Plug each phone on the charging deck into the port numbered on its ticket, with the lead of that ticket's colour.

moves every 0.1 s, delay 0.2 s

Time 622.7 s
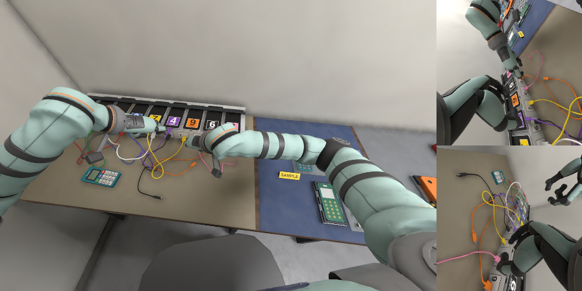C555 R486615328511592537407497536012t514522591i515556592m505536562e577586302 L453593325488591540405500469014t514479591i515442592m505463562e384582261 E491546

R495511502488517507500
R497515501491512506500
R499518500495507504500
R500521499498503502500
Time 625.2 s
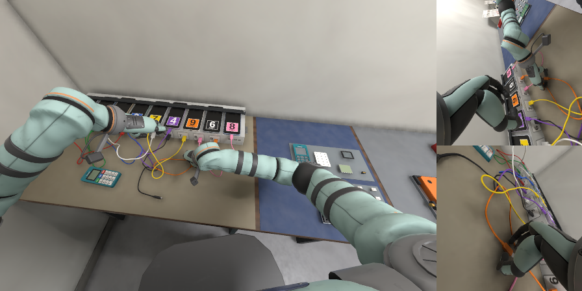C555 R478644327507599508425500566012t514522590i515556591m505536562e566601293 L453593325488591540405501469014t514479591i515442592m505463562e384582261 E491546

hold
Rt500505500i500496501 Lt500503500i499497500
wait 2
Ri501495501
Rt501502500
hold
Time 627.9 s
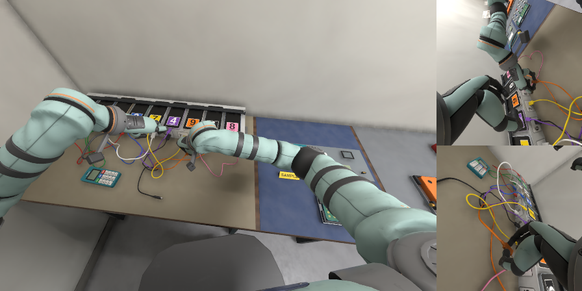C555 R475626331506599509417500556002t515529590i515549591m506537554e564592300 L453593325488590542404501471018t514482591i514439592m505463562e385582260 E491546

R493495517500474501500 L515523506516517500500
R495499519500479501500 L516528509518520499500
R497501520501486501500 L516529512516518499500
R498502519501493501500 L514528516513513499500
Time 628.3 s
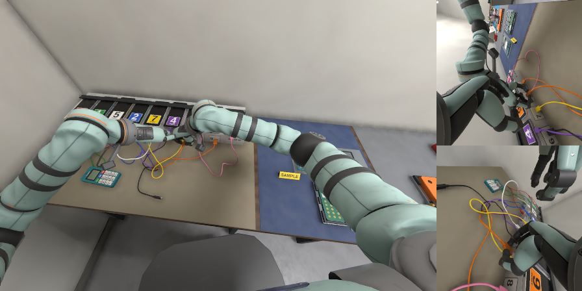C555 R471623339502600510402499522002t515529590i515549591m505537553e562584305 L459602328499580560400504493018t514482591i514439592m505463562e389593256 E491546

R500503515 L512525517508508499500e520518499
R501502510 L509520516504504500500e518512505
R501500506 L506514514
L504508510
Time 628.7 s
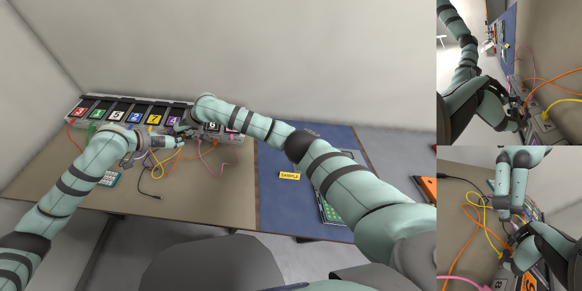C555 R470625347500599510401498512002t515529590i515549591m505538553e557582306 L465614335512570571401506511018t514482591i514439592m505463562e397603252 E491546

L503504505
hold
hold
hold
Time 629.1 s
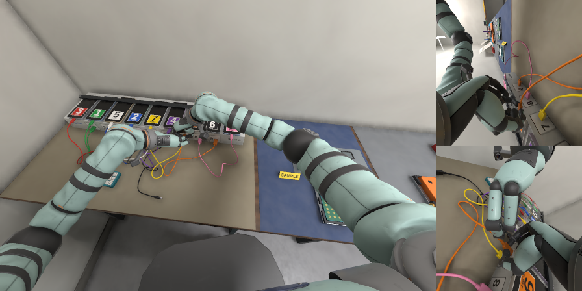C555 R470625348500599510401498512002t515529590i515549591m505538553e556582306 L466618339512569571401505512018t514482591i514439592m505463562e400605254 E491546

hold
R505501503500499500500
R509503507501499501500
R511503508501499502500 L501499500
R510502508 L502499501
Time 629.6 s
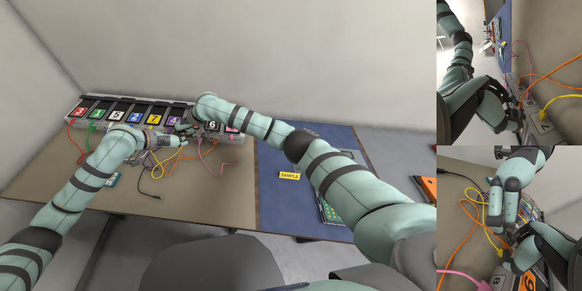C555 R471625349499599511401498512002t515529590i515549591m505538553e557582306 L466618339512569571401505512018t514482591i514439592m505463562e401605254 E491546

R506502506 L503500502
R503502505 L504501504
R501501503 L505501505
R501499501501499500500 L505501505
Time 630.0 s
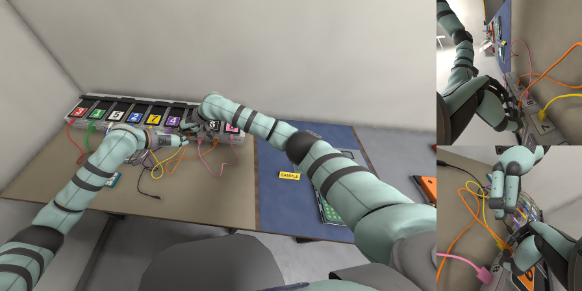C555 R474627353498599511401497511002t515529590i515549591m505538553e558583306 L467618340512569571401505512018t514482591i514439592m505463562e401605254 E491546

R501499500501493500500 L506501504
R501499500500490501500 L506501504
R501498500500506501500 L505501504
R501498500500520500500 L504501504
